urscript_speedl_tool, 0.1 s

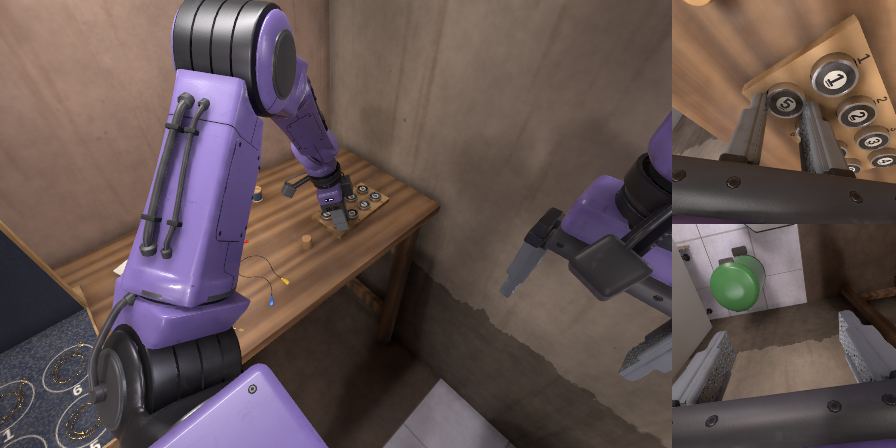R 211 263 144, 0 100 0, -67 0 74, 94. L 15 537 551, 27 96 0, 0 0 100, 32. Camera 1387, 0 71 71, 100 0 0

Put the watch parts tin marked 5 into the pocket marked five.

speedl(in_tool([0.000, 0.000, 0.000, 0.00, 0.00, 0.00]), a=5) # right
rq_move(0) # right
speedl(in_tool([0.000, 0.000, 0.000, 0.00, 0.00, 0.00]), a=5) # left
rq_move(176) # left
